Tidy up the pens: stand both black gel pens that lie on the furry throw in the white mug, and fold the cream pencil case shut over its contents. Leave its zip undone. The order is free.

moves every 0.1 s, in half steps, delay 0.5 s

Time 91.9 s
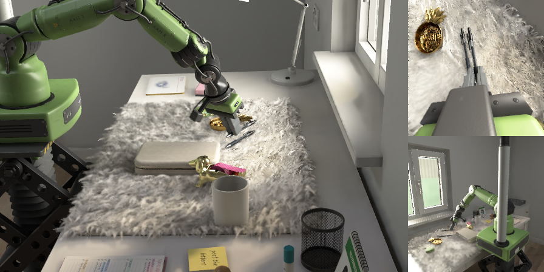C523 R513658637528589535578500437010e452559611

R490444417483488496500
R493440399472482495500
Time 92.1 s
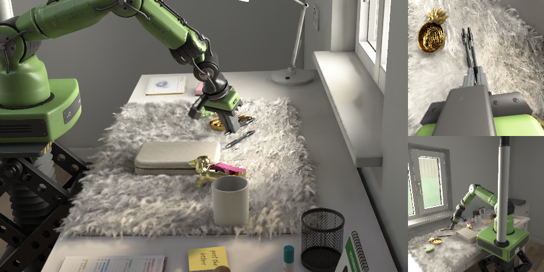C523 R512658637528589535578500437010e451558611

R494440387466478494500
R496440383462476495500
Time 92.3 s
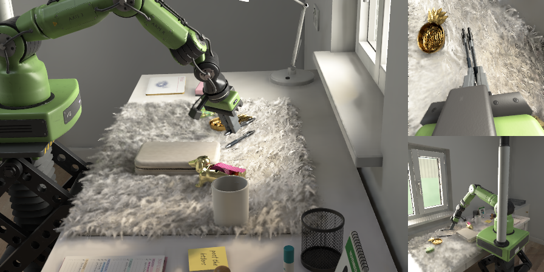C523 R512658637528589535578500437010e451558611

R496440378459474498500
R498442379456470498500
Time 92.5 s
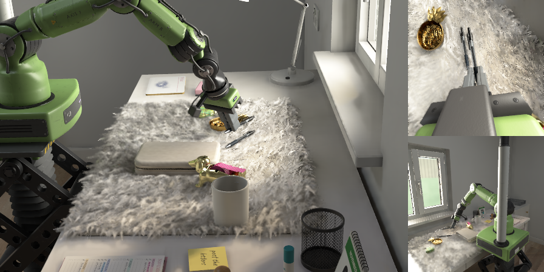C523 R512654632528590534579498439010e450555609

R501442379453468500500
R502444381453466503500
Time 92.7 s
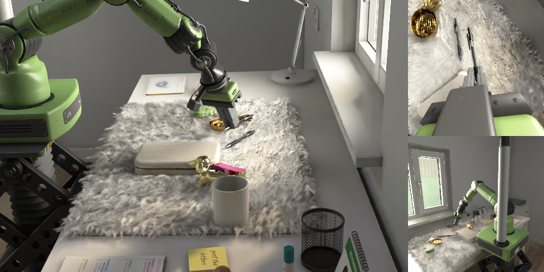C523 R511649624528591529582493443010e447549608

R503446385451466507500
R501450389450468508500
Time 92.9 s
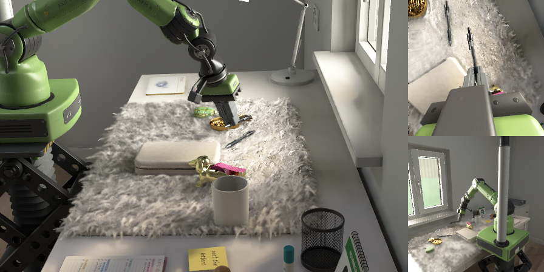C523 R511641609528594517587482454010e445545608

R502456394451468510500
R501460392451468513500
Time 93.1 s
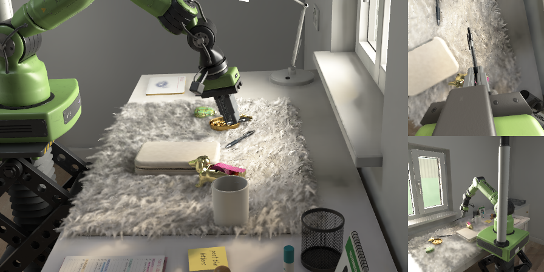C523 R511637599528596508590477464010e443542608

R500470388450468516500
R498476386453470516500
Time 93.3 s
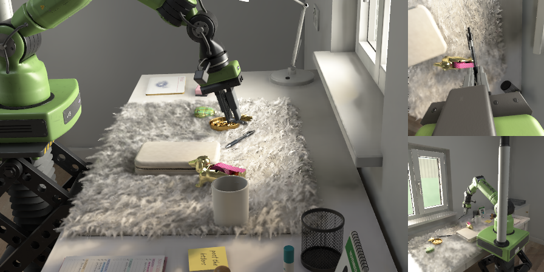C523 R512629583527596491595471484010e443541609

R496490386460476515500
R491502393470484514500
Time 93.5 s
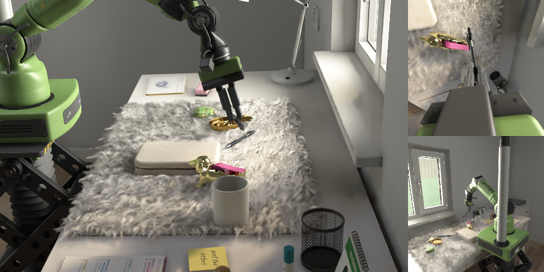C523 R512624571526594477596473501010e444542611

R487512417482492507500
R489516444
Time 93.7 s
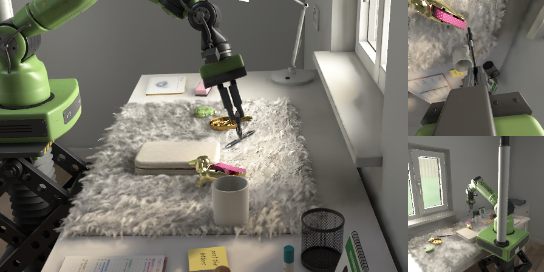C523 R513620560526590464596479517010e445544612

R492510472
R496504493
